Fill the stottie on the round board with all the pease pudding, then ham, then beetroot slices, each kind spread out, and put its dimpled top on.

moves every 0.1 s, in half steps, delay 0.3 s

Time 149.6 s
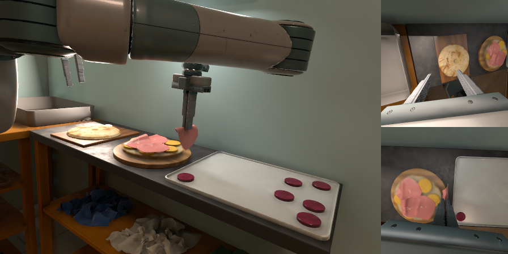C513 R501550454497600502576504435003e548487380 L376526529523596485581473449080e299466480

R471518524523500527500
R472516522523500527500
R473516518521500526500
R477512515523500527500
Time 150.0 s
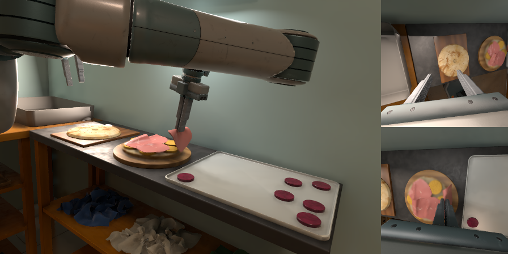C513 R496552459485598512575519437003e549492376 L376525529523596486581473449080e299466480

R482512514524500525500
R483512512523500527500
R484512510521500526500
R484512510521500526500
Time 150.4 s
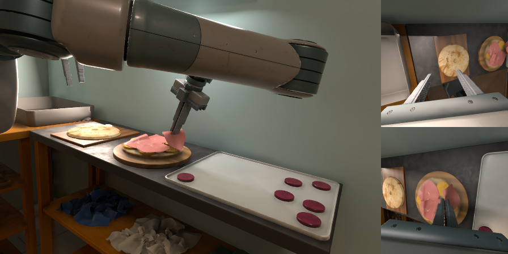C513 R491556463469591526570541441003e551498370 L376525529523596486581473449080e299466480

R484514510522500524500
R483518512522500524500e501526470
R483522512520500523500
R482522514517500519500
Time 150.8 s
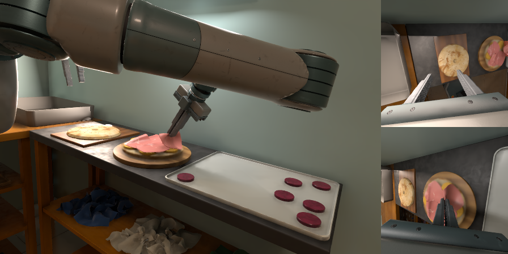C513 R488558465455582537562558447003e552503362 L376525529523596486581473449080e299466480

R483514512511500514500
R486500511507500508527
R488488507
R488484507
